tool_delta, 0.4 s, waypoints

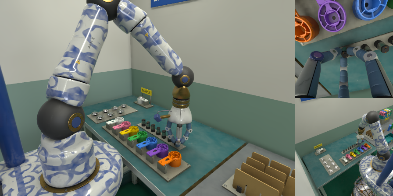R 115 379 595, -1 100 3, 16 -2 99, 16, tips 0 -15 147, 14 8 147, -15 8 147. Base. Camera 416, 0 32 95, 100 1 0

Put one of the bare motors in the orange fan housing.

R500500497500500500485t500508497i490494495m511494495 B500500500
